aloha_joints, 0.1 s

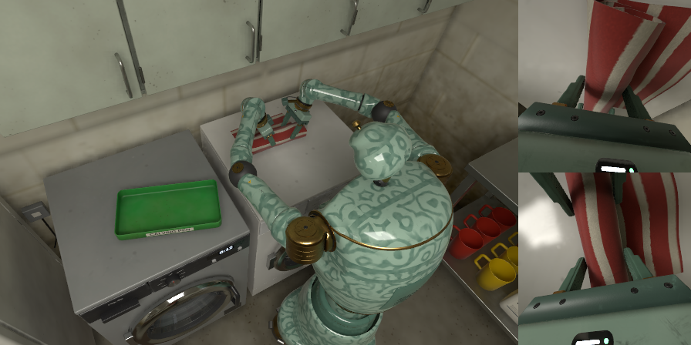R joints 97 22 -83 65 126 -91 -20, 633 -80 50, 2 38 -93, 100 -4 1, 67. L joints 91 9 -68 54 118 -101 -20, 637 16 50, -1 -39 -92, 100 -4 1, 67. Torso joints 233. Base. Camera -198 601 1105, 51 -34 -79, -50 -87 5
[1.586, 0.157, -1.187, 0.940, 2.052, -1.765, -0.348, 0.61, 1.696, 0.385, -1.452, 1.132, 2.205, -1.590, -0.347, 0.61, 0.233, 0.000, 0.000, 0.000]

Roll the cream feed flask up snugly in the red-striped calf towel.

[1.575, 0.151, -1.191, 0.928, 2.042, -1.758, -0.355, 0.55, 1.682, 0.380, -1.454, 1.120, 2.198, -1.585, -0.357, 0.53, 0.231, 0.000, 0.000, 0.000]
